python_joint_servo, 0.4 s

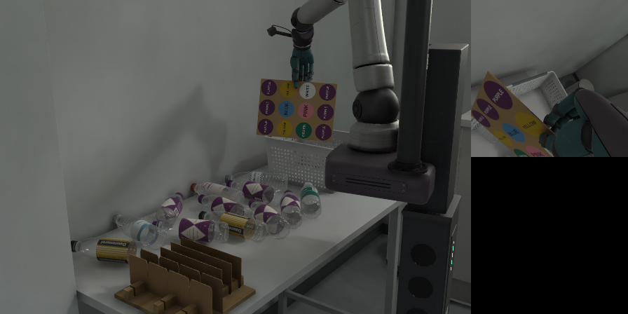R joints 46 19 4 92 -15 46 36, 433 -358 1133, -4 20 -98, 35 -92 -20, 0, tips 15 38 124, 21 52 125, 4 50 124, -12 48 122, -28 49 109. Torso joints 736. Base. Camera -303 1418 1453, 46 -84 -29, -88 -48 -2
arm.servo_j([0.802, 0.336, 0.073, 1.598, -0.268, 0.809, 0.633])
arm.gripper.move(0.000)
arm.move_thumb(0.015, 0.038, 0.124)
arm.move_index(0.021, 0.052, 0.125)
arm.move_middle(0.004, 0.050, 0.124)
arm.move_ring(-0.012, 0.048, 0.122)
arm.move_little(-0.028, 0.049, 0.109)
torso.move(0.736)
base.move(0.000, 0.000, 0.000)

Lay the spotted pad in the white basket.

arm.servo_j([0.802, 0.521, -0.044, 1.341, -0.279, 0.944, 0.853])
arm.move_thumb(0.015, 0.046, 0.121)
arm.move_index(0.021, 0.046, 0.123)
arm.move_middle(0.004, 0.048, 0.123)
arm.move_ring(-0.013, 0.047, 0.122)
